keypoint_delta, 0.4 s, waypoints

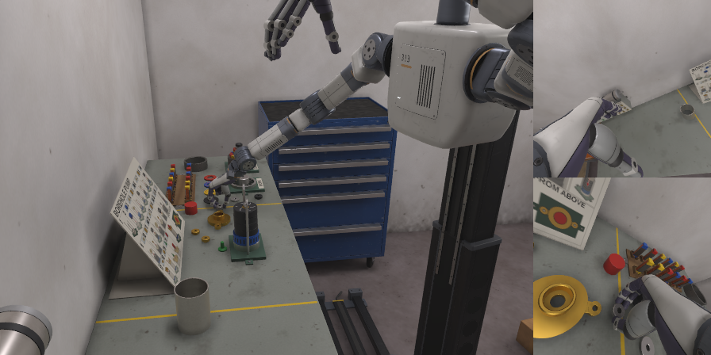R -188 770 1566, 0 100 1, -95 0 31, 19, tips 15 29 124, 23 64 125, 6 62 125, -10 40 59, -21 40 54. L 60 92 760, 0 100 0, 93 0 38, 96, tips 15 12 123, 21 -106 124, 4 -106 125, -13 -107 122, -28 -104 102. Base. Camera 1589, 0 39 92, 100 1 0

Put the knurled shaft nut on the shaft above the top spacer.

R499406501487501514514501484t501510498i499493499m500496499r499502497l500501498 L500500500 B500500500
